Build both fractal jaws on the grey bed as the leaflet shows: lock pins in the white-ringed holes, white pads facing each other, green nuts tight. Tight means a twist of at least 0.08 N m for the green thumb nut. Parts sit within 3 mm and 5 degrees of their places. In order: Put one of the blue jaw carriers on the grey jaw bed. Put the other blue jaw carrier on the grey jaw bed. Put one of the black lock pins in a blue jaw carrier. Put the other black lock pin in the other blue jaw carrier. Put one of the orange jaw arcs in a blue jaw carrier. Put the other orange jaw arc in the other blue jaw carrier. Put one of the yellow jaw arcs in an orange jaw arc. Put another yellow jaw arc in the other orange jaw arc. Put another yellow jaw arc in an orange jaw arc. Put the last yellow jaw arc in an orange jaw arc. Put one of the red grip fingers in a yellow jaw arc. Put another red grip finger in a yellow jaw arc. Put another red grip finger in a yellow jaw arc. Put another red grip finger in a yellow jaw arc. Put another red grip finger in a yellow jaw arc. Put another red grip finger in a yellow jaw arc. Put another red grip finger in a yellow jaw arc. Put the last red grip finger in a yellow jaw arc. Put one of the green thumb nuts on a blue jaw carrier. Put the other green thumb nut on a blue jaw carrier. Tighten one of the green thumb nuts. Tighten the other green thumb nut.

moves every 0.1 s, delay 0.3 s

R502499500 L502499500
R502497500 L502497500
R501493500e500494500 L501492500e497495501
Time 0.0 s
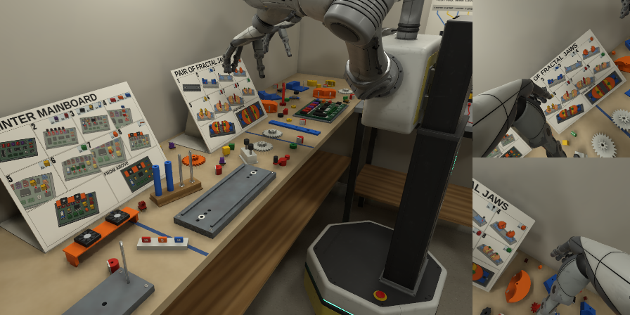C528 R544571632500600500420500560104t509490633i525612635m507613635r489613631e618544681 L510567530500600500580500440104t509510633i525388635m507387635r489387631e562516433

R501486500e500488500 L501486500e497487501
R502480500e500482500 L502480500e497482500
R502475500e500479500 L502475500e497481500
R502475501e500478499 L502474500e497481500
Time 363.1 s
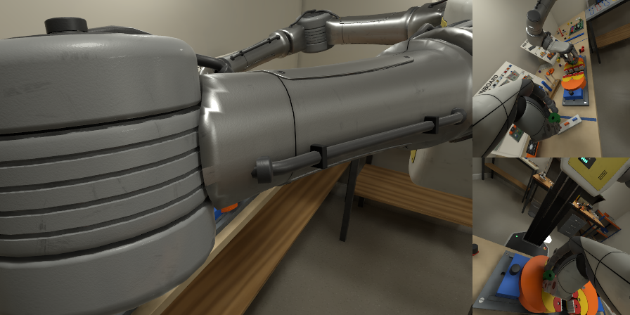C528 R505615464500600501559500419016t516534633i526565635m506567635r489543569e561535514 L467589392500600500506500400016t516466634i526434635m506434635r489453560e487519283

R500499501499539501500t500514496r500501497e523482515 Lt494485495
R501500501499538501500t500514496r500501497 Lt494485495
R500500502500537501500t500514495r500501497 Lt494485495
R501500501500535501500t500514495r500501498e515488508 Lt494485495
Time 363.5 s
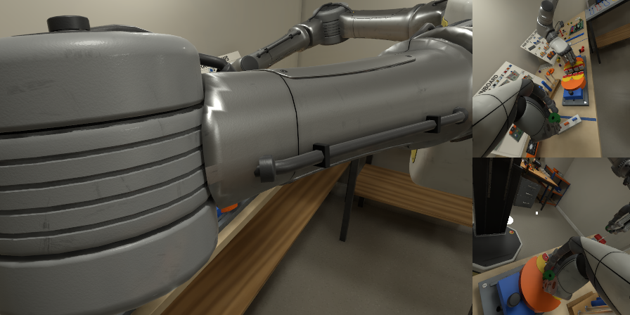C528 R505615464501600501495501400015t516534634i526565635m506566635r489543565e574531524 L467589392500600500506500400016t516466634i526434635m506434635r489453560e487519283

R501500500499533501500t500513496e522514511 Lt494485495e499502501
R502501499499532501500t500514496r500502499 Lt494485495
R502500500500534502500t500514496 Lt494485495
R501499500500537502500t500514496i498492498 Lt494485495
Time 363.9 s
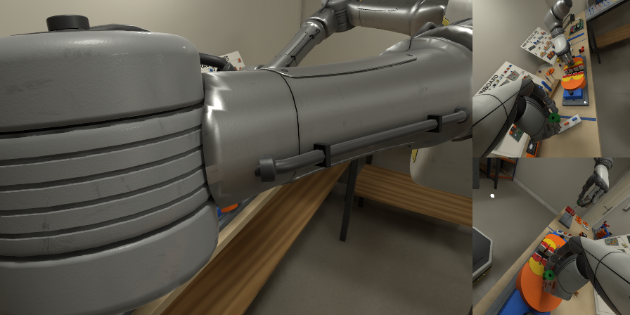C528 R504615464501600501446502416015t516534633i526565635m506566635r489545561e580522527 L467589392500600500506500400016t516466634i526434635m506434635r489453560e487519283

R501499500500538502500t500514496 Lt494485495
R501499500500539502500t500515496 Lt494485495
R500500500500540501500t500515495 Lt494485495
R500500500500541501500t500515495 Lt494485495
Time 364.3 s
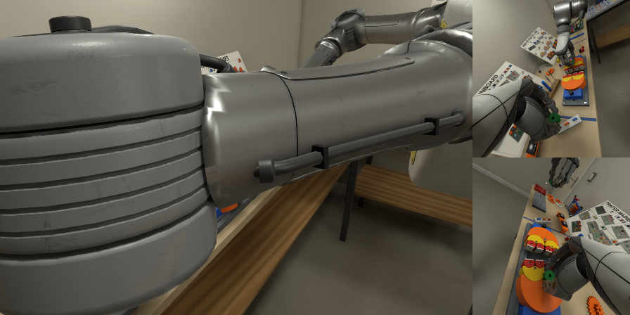C528 R505615464501600501413501451015t516533633i526564635m506566635r489547560e591540531 L467589392500600500506500400016t516466634i526434635m506434635r489453560e487519283

R500499500501544501500t500515495e481533480 Lt494485495
R500499500501541501500t500510497i499495498m500496498 Lt494485495
R500499500501525500500t500502500i500499500m500499500 Lt494485495
R501500500t500499500i500501500m500501500 Lt494485495
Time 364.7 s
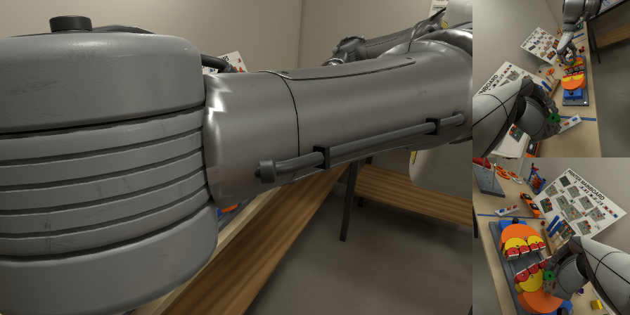C528 R505615464501600499400501506016t516533633i526564635m506565635r489547560e592557527 L467589392500600500506500400016t516466634i526434635m506434635r489453560e487519283

Lt494485495
Ri500501500m500501500 Lt494485495
Rt500500499i500501500m500502500 Lt494485495i498508498
Rt500497500i500504500m500504500 Lt494485495
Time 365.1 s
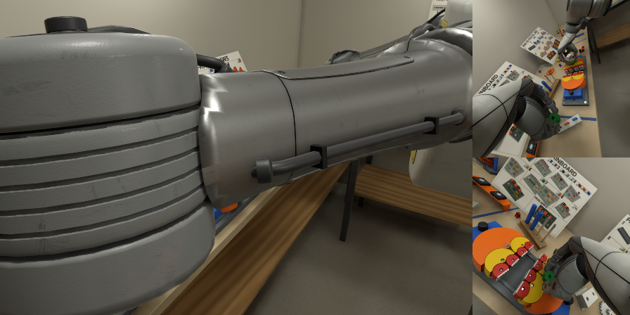C528 R504615464500600500409500542018t515531634i526565635m506566635r489547560e586565521 L467590392500600500506500400016t516466634i526434635m506434635r489453560e487519283

Rt499493500i500511500m500508500r500498504 Lt494485495
Ri500509500r500499506 Lt494485495
Rt499497500r500499506 Lt494485495
Rt500500501r500499506 Lt494485495
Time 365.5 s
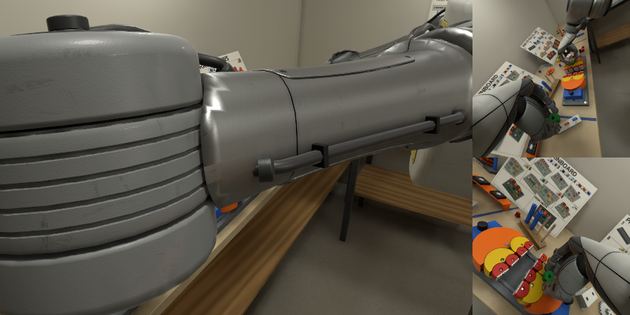C528 R504616464500600500409500542022t515530633i526567635m506569635r489547560e586565521 L467589392500600500506500400016t516466634i526434635m506434635r489453560e487519283

R501497500t500501501r500498505 Lt494485495
R501496500500494500500m501501500 Lt494485495
R501495500500474500500t500501500e514479515 Lt494485495
R502496501500455500500e523464524 Lt494485495
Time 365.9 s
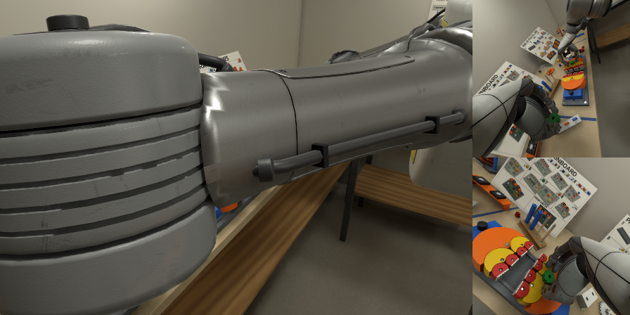C528 R504616464500600500409500542035t514524634i526576635m506575635r489545568e586565521 L467589392500600500506500400016t516466634i526435636m506434635r489453560e487519283

R503497501499447500500e521458523 Lt494485495
R503499501499447500500 Lt494485495
R501498500498447500500e495441511 Lt494485495
R501498500498449500500 Lt494485495
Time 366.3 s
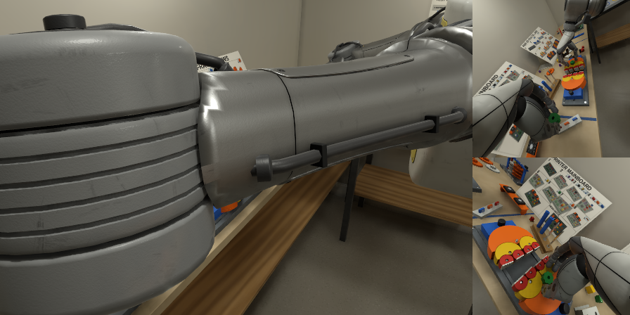C528 R504614464501600501400501510034t514525634i526576635m507576635r489543571e590557526 L467589392500600500506500400016t516466634i526435636m506434635r489453560e487519283

R500497501498458501500 Lt494485495
R499497502499466500500e469449488 Lt494485495e499501501
R499497502500468500500e478485491 Lt494485495
R501498500500463499500e486520493 Lt494485495e499504500
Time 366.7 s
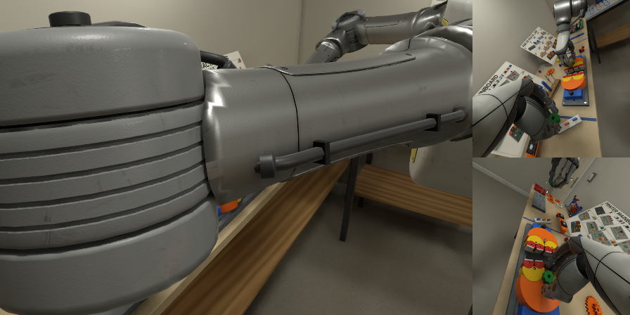C528 R505615464501600501421502438034t514526634i526576635m507576635r489543571e589534531 L467589392500600500506500400016t516466634i526435636m506434635r489453560e487519283

R503498499499456499500 Lt494485495
R503499498499450499500 Lt494485495
R501498498499447499500 Lt494485495
R501499498500446498500e457515470 Lt494485495i498508497
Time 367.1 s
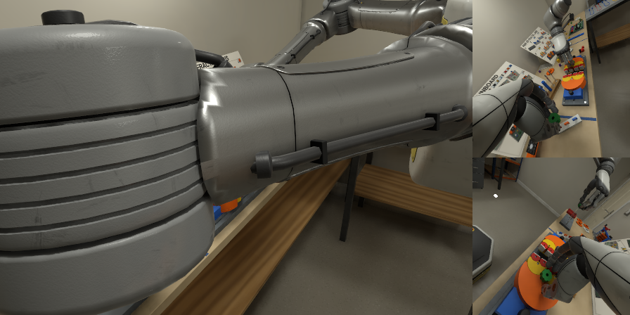C528 R504614465499600502461502408034t514526634i526576635m507576635r489543571e581526528 L467589392500600500506500400016t516466634i526435636m506434635r489453560e487519283

R501499498500445498500 Lt494485495
R501498499501445499500e457505464 Lt494485495
R501498499501445499500t500501500i499499500e459495463 Lt494485495
R501500499501445499500t501505500i499496500m500496500e462492463 Lt494485495
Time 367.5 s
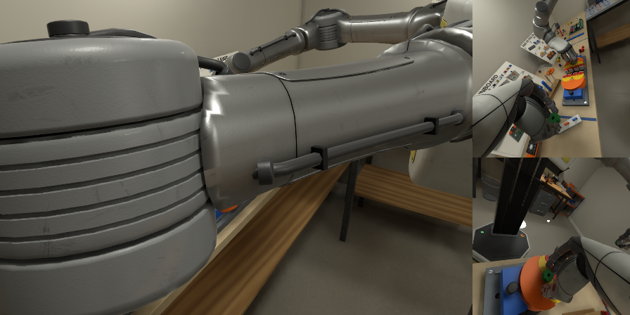C528 R505614465499600500533500406034t514526634i526576635m507576635r489543571e569535520 L467590392500600500506500400016t516466634i526435635m506434635r489453560e487520283

R501502500501446499500i500495500 Lt494485495
R501501500502461499500t501505500i500495500m500496500 Lt494485495
R502501500502482499500t501504500i500495500m500496500 Lt494485495
R502501500501495500500t501504500i500495500m500496500 Lt494485495
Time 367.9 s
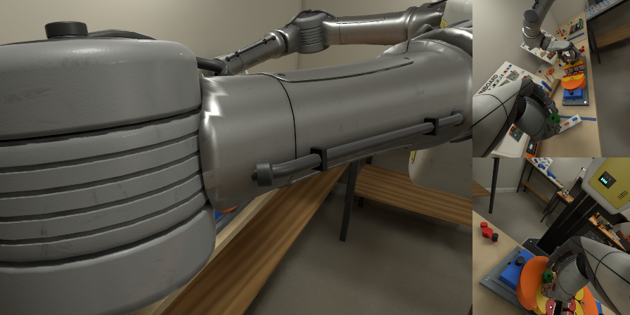C528 R504614464499600499590500457031t515527634i525575635m507575635r489543571e554535506 L467590392500600500506500400016t516467634i526435635m506434635r489453560e487520283

Rt501504500i500495500m500496500 Lt494485495
R502500500500516500500t500501500i500499500m499500500 Lt494485495
R502501500500539500500t501507498i499497499m500498499r500500499e512502514 Lt494485495
R501501500500553500500t501514496i499494498m500494498r500500497 Lt494485495
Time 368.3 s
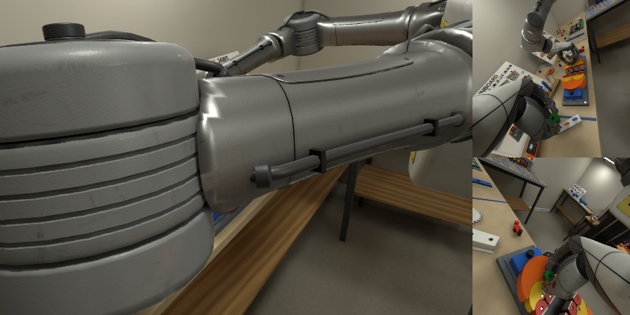C528 R504615464500600500600500491020t516533634i526568636m507570635r489543571e549535501 L467589392500600500506500400016t516467634i526435635m506434635r489453560e487520283

R502500501500556500500t501517494i499492497m500492497 Lt494485495
R502499501499556501500t501515495r500500497e535500533 Lt494485495
R502499500499555501500t501516495i498491497m499491497r500500497 Lt494485495
R501499500499540501500t501516495r500500497 Lt494485495
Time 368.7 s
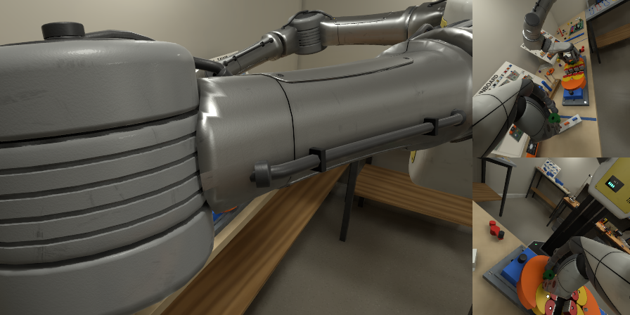C528 R504615464500600501586500449017t516535634i526567636m507569635r489543570e554535507 L467589392500600500506500400016t516467634i526435635m506434635r489453560e487520283

R501499500499519500500t501516495r500501497 Lt494485495
Rt501516495r500501497 Lt494485495
Rt501516495r500501497 Lt494485495
R501499500499500501500t501516495m500493497 Lt494485495
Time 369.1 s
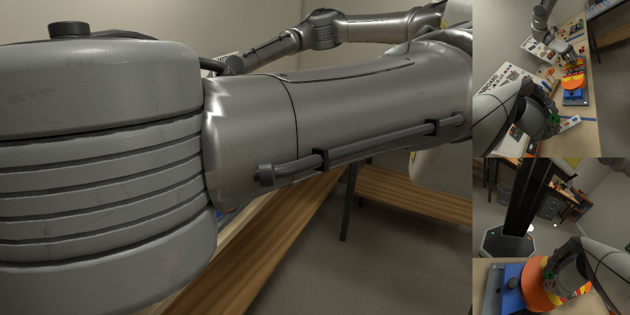C528 R505615464500600501530501405016t516535634i526566635m506568635r489543566e568534519 L467589392500600500506500400016t516467634i526435635m506434635r489453560e487520283

R501499500500511501500t501516495r500501498e507496505 Lt494485495
R501499500500527501500t501516495 Lt494485495
R501499501500536501500t501516495r500502499e522487515 Lt494485495
R501500501500538501500t501516495 Lt494485495
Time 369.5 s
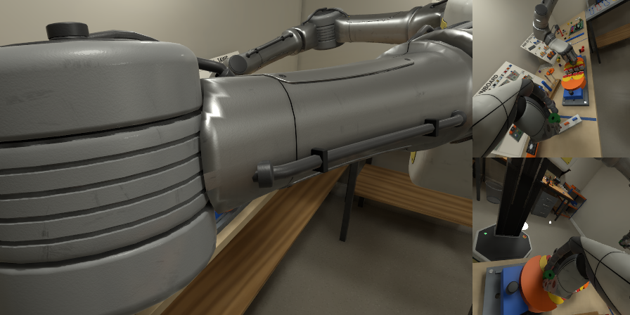C528 R505615464501600500526500403016t516535634i526566635m506568635r489544562e569535520 L467590392500600500506500400016t516467633i526435635m506434635r489453560e487520283

R500500501500537501500t500516495 Lt494485495
R500500501500536501500t500516495 Lt494485495
R501500501500535501500t500516495e515491508 Lt494485495
R501500500499533501500t500516495e521515510 Lt494485495e499502501
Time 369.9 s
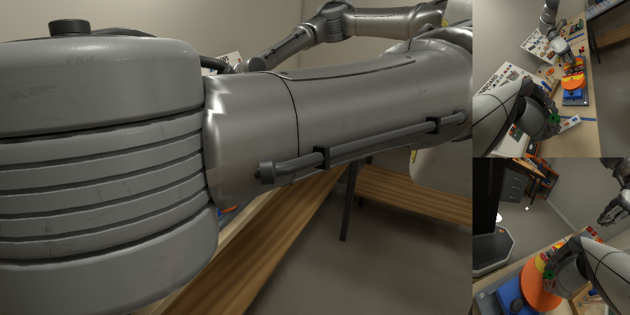C528 R505615464500600501481501402016t516535634i526566635m506568635r489546560e577529525 L467589392500600500506500400016t516467633i526435635m506434635r489453560e487520283

R502501499499533501500t500516495 Lt494485495
R501501500500535501500t500516495 Lt494485495
R501501500500537501500t500516495 Lt494485495
R500500500500538501500t500516495 Lt494485495
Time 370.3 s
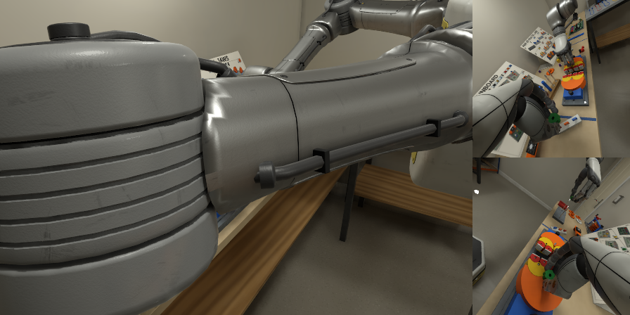C528 R505615464501600501436501423016t516535634i526566635m506568635r489547560e584526529 L467590392500600500506500400016t516467633i526435635m506434635r489453560e487520283

R500500501501539501500t500516495 Lt494485495
R500500501501540501500t500517495 Lt494485495
R500500501501541501500t500517495 Lt494485495
R500500501501544501500t500517495 Lt494485495
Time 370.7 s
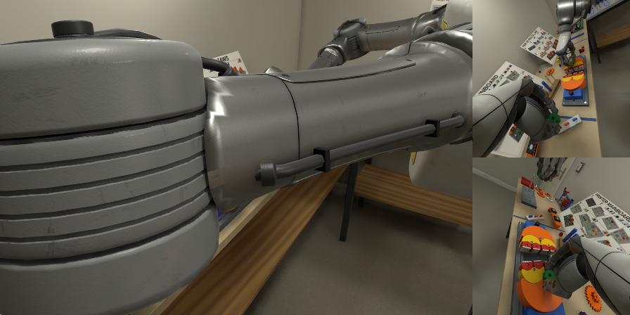C528 R505615464501600499406501465016t516535634i526566635m506567635r489547560e593546531 L467589392500600500506500400016t516467633i526435635m506434635r489453560e487520283

R500500501501539500500t500517495e478527478 Lt494485495
R500500501502523500500t500517495 Lt494485495
Rt500517495 Lt494485495
Rt500517495 Lt494485495
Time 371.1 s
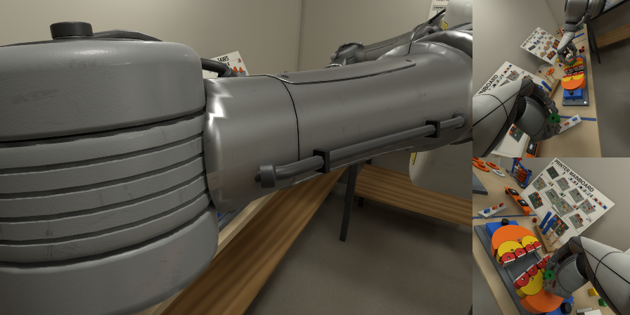C528 R505615464500600499403500523016t516535634i526566635m506567634r489547560e590562525 L467589392500600500506500400016t516467633i526435635m506434635r489453560e487520283

Rt500517494i499493498 Lt494485495
Rt500511497i499496499m500496499 Lt494485495
Rt500502500i500499500m500499500 Lt494485495
Rt500499500i500501500m500501500 Lt494485495
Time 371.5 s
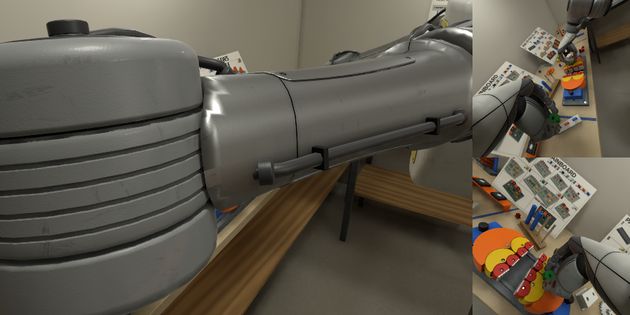C528 R505615464499600500409500542016t516534634i526565635m506567634r489547560e587565521 L467590392500600500506500400016t516467633i526435635m506434635r489453560e487520283

Lt494485495
Rt500500499i500502500m500502500 Lt494485495
Lt494485495
Rt500498500i500504500m500504500 Lt494485495
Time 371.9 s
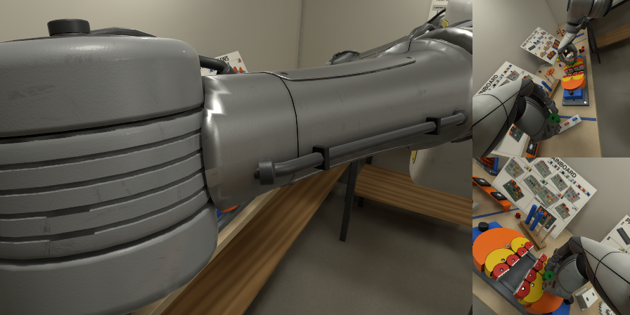C528 R504615464499600500409500542019t515532635i526566635m506568635r489547560e586565521 L467589392500600500506500400016t516467633i526435635m506434635r489453560e487520283

Rt499494500i500507500m500507500r500498504 Lt494485495
Rt499494500i500507500r500497507 Lt494485495
Rm500503500r500497507 Lt494485495
Rt500499500r500499506 Lt494485495
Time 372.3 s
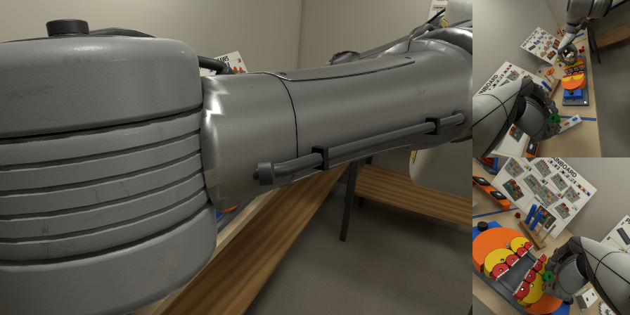C528 R504615464500600500409500542023t515530634i526568635m506570635r489547560e586565521 L467589392500600500506500400016t516467633i526435635m506434635r489453560e487520283

Rt500501500r500500504 Lt494485495
R502499500 Lt494485495
R502498500 Lt494485495
R501496500500492500500 Lt494485495
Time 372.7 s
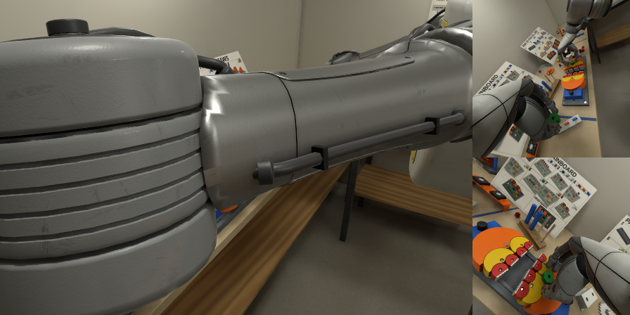C528 R504615464500600500409500542035t514524634i526575635m506576635r489543569e586565521 L467589392500600500506500400016t516467633i526435635m506434635r489453560e487520283

R501495500500472500500 Lt494485495
R502496501500455500500e522465523 Lt494485495
R502498501499447500500e519456523 Lt494485495
R502498501498446500500 Lt494485495
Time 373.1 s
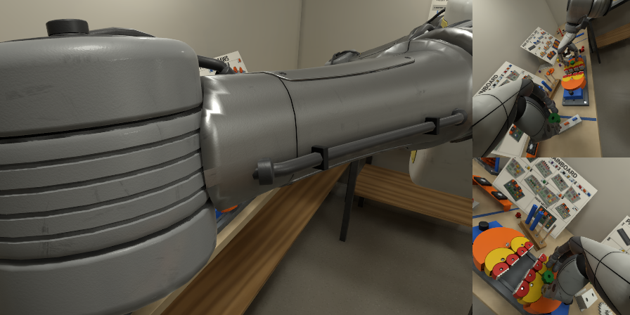C528 R504615464500600501408500538034t514525634i526575635m506576635r489544571e587564522 L467590392500600500506500400016t516467633i526435635m506434635r489453560e487520283

R502498500498447500500 Lt494485495
R501498500498450500500 Lt494485495
R500497501498458500500 Lt494485495
R499497503499465500500 Lt494485495
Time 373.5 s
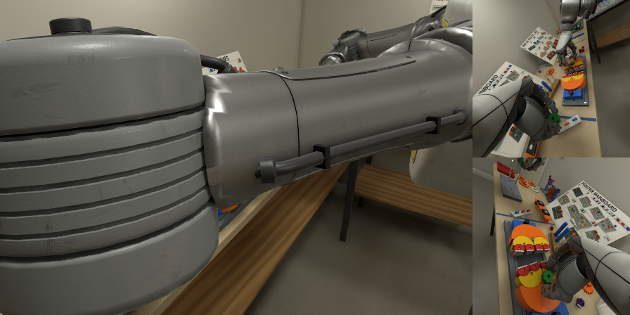C528 R505615464501600501405501469034t514525634i526575635m506576635r489544571e593548530 L467589392500600500506500400016t516467633i526435635m506434635r489453560e487520283

R499497502500467500500e477486490 Lt494485495
R501498500500462500500 Lt494485495
R503498499499455499500 Lt494485495
R502498498499449499500 Lt494485495
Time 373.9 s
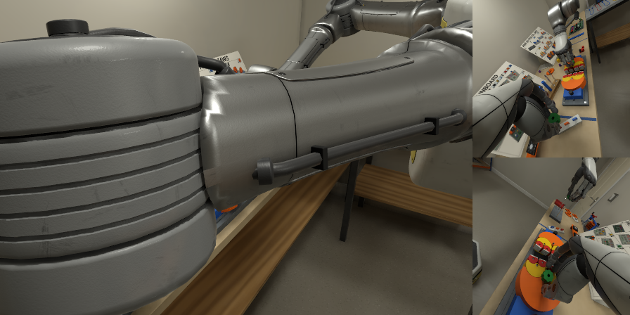C528 R505615464500600501441501419034t514525634i526575635m506576635r489544571e583523529 L467590392500600500506500400016t516467633i526435635m506434635r489453560e487520283

R501498497500447498500e461521474 Lt494485495
R501499498500446498500 Lt494485495
R501498499500445499500e456508466 Lt494485495
R501499499500444499500 Lt494485495
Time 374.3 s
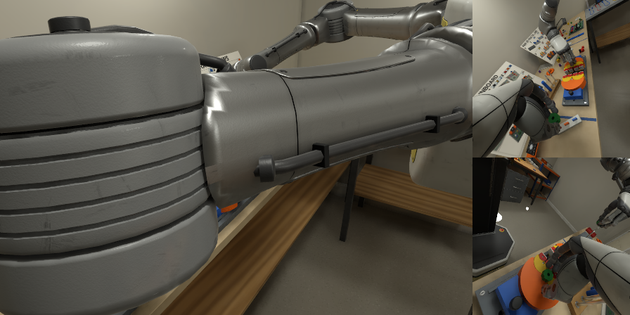C528 R505614465499600501499501400034t514525634i526575635m506576635r489544571e575531524 L467589392500600500506500400016t516467633i526435635m506434635r489453560e487520283

R501499499501445499500t500502500i500499500e460497463 Lt494485495
R501500499502445499500t501505500i500496500m500496500e465493464 Lt494485495
R501501500502447499500t501505500i500496500 Lt494485495
R502502500501464499500t501505500i500496500m500496500 Lt494485495
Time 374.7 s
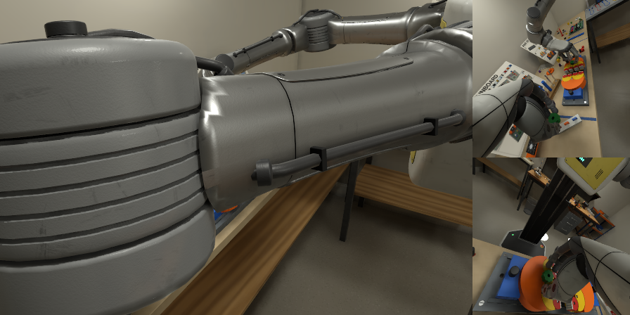C528 R504614464499600499570500428034t514525634i526575635m506576635r489544571e560535512 L467590392500600500506500400016t516467633i526435635m506434635r489453560e487520283

R502502500t501504500i500495500m500496500 Lt494485495
R502501500501497500500t501504500m500496500 Lt494485495
R502500500501502500500t500499500i500495500m500496500 Lt494485495
R502500500501521500500i500495500m500496500e504499505 Lt494485495
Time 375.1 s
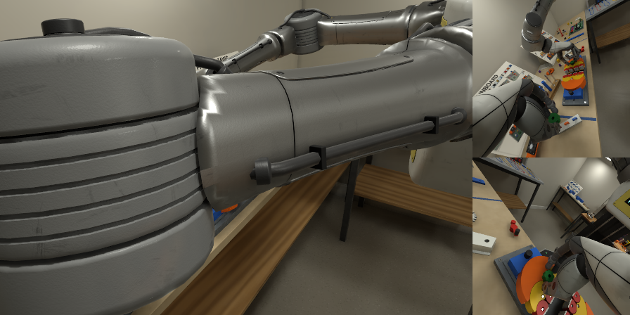C528 R504615464500600499599500489024t515531634i526571635m506572635r489544571e550534502 L467590392500600500506500400016t516467633i526435635m506434635r489453560e487519283

R501500500500542501500t500502500i499500500m500501500 Lt494485495
R501500501500554501500t501513497i499496498m500496498r500500499 Lt494485495
R501500501499557500500t503525492i498490496m500490496r500500497e530503530 Lt494485495
R502500501499557500500t503532487i497484494m500485493 Lt494485495
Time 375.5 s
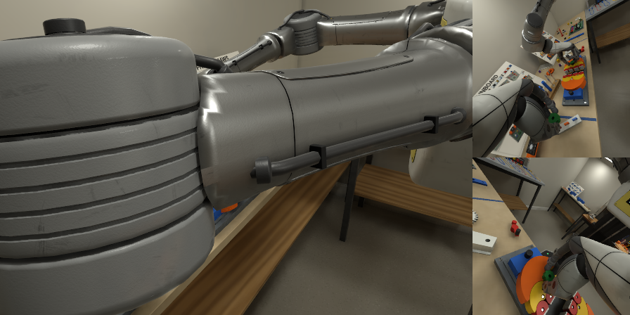C528 R505615464500600500598500480020t515531634i526566636m506568635r489544571e550534502 L467590392500600500506500400016t516467633i526435635m506434635r489453560e487519283

R501499500499555501500t503530487r500500497e536494531 Lt494485495
R501499500499550501500t503529487i497484494m499484493r500500497 Lt494485495
R501499500499544501500t503529488r500500497 Lt494485495
R501499500499541501500t503529488r500500497e525487517 Lt494485495
